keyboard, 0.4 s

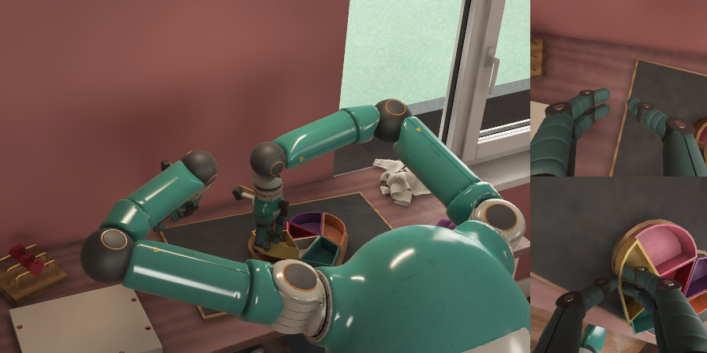R 58 1125 1564, 5 99 15, 43 -16 89, 0, tips 0 -7 144, 12 8 146, -12 8 146. L -159 1071 1564, -31 83 46, 83 0 55, 22, tips 0 20 145, 12 -19 146, -12 -19 146. Base. Camera 1211, 2 52 85, 100 -5 0

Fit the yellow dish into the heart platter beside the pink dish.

R> d3 f15 w5
